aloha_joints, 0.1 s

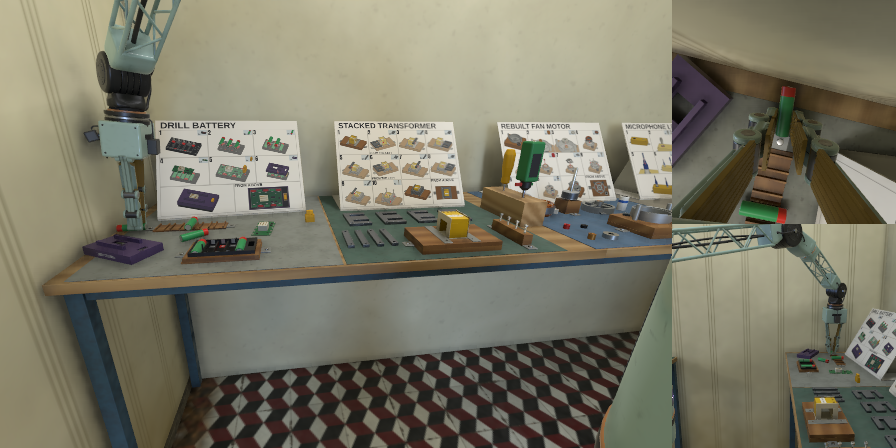R joints -44 72 53 6 51 -55, 781 752 30, -1 10 -99, 100 9 0, 20. Torso joints 226. Base. Camera -56 375 294, 93 -16 -33, -16 -99 1
[-0.760, 1.264, 0.931, 0.107, 0.884, -0.967, 0.11, 0.226, 0.000, 0.000, 0.000]

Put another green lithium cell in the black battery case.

[-0.760, 1.264, 0.931, 0.107, 0.884, -0.967, 0.00, 0.226, 0.000, 0.000, 0.000]
